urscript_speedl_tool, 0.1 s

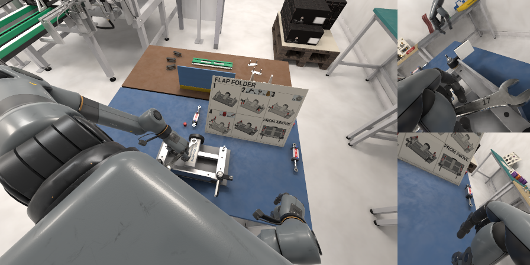R 275 615 67, 1 100 0, 65 0 76, 12, tips 17 27 124, 25 66 125, 6 44 74, -13 40 67. L -85 676 291, 6 99 -11, -91 9 40, 11, tips 17 -27 108, 26 -66 109, 6 -44 74, -13 -40 67. Base. Head 36 58. Camera 743, 0 85 53, 100 0 0

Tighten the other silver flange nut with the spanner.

speedl(in_tool([0.000, 0.000, 0.000, 0.00, 0.00, 0.00]), a=5) # right
rq_move(224) # right
set_thumb([0.000, 0.000, 0.000]) # right
set_index([0.000, 0.000, 0.000]) # right
set_middle([0.000, 0.000, 0.000]) # right
set_ring([0.000, 0.000, 0.000]) # right
speedl(in_tool([0.001, 0.003, 0.005, -0.14, -0.03, 0.00]), a=5) # left
rq_move(225) # left
set_thumb([0.000, 0.000, 0.000]) # left
set_index([0.000, 0.000, 0.000]) # left
set_middle([0.000, 0.000, 0.000]) # left
set_ring([0.000, 0.000, 0.000]) # left
set_base([0.000, 0.000, 0.00])
set_head([0.00, 0.00])
